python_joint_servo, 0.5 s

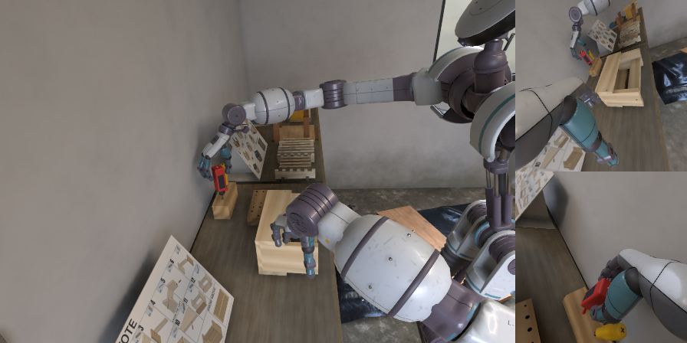R joints 87 38 -74 68 84 -55 -11, 895 -221 1033, -1 1 -100, 80 59 0, 58, tips 22 19 153, 30 96 154, 6 99 154. L joints 44 65 -25 118 87 -72 -20, 568 296 1082, 0 0 -100, -53 85 0, 115, tips 21 10 153, 30 -125 154, 6 -125 155. Torso joints 544. Base. Camera 536 945 1704, 14 -86 -49, -99 -11 -9
right.servo_j([1.516, 0.670, -1.295, 1.183, 1.458, -0.953, -0.189])
right.gripper.move(0.058)
right.move_thumb(0.022, 0.019, 0.153)
right.move_index(0.030, 0.096, 0.154)
right.move_middle(0.006, 0.099, 0.154)
left.servo_j([0.764, 1.128, -0.445, 2.055, 1.514, -1.260, -0.355])
left.gripper.move(0.115)
left.move_thumb(0.021, 0.010, 0.153)
left.move_index(0.030, -0.125, 0.154)
left.move_middle(0.006, -0.125, 0.155)
torso.move(0.544)
base.move(0.000, 0.000, 0.000)

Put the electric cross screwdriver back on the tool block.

right.gripper.move(0.043)
right.move_thumb(0.022, 0.026, 0.153)
right.move_index(0.030, 0.087, 0.154)
right.move_middle(0.006, 0.089, 0.154)
left.move_thumb(0.021, 0.009, 0.153)
left.move_index(0.030, -0.126, 0.155)
